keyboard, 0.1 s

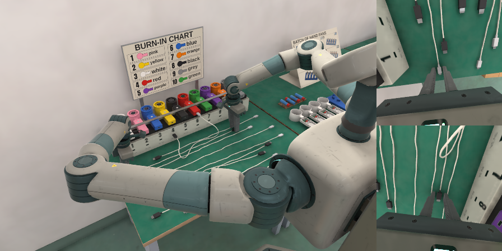R 196 835 1022, 10 99 6, -49 0 87, 28. L -315 835 736, -10 99 -6, 49 0 -87, 23. Base. Camera 1657, -3 62 78, 100 5 0

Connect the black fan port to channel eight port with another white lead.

L> f1
